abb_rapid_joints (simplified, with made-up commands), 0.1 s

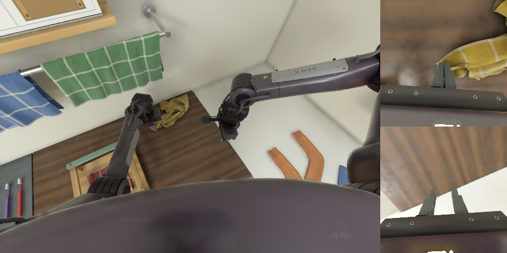R joints 96 45 -124 116 -59 -13 66, 403 -188 911, 8 1 -100, 100 1 8, 31. L joints 21 -3 -11 66 -7 -87 29, 551 130 800, 0 1 -100, 19 -98 -1, 0. Torso joints 819. Base. Head -8 60. Camera 122 -10 1513, 49 -7 -87, -14 -99 0
T_ROB_R: MoveAbsJ [96.0,45.3,-123.5,115.8,-59.3,-12.8,66.1], v10, fine, tool0;
T_ROB_R: g_MoveTo 30.7;
T_ROB_L: MoveAbsJ [21.1,-3.1,-10.6,66.1,-6.7,-87.0,28.7], v10, fine, tool0;
T_ROB_L: g_MoveTo 0.3;
Set_torso [818.9];
Set_base [0.0,0.0,0.0];
Set_head [-7.9,60.1];

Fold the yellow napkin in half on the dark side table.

T_ROB_L: MoveAbsJ [21.3,-3.4,-10.8,67.6,-6.6,-89.0,28.9], v80, fine, tool0;
T_ROB_L: g_MoveTo 23.5;
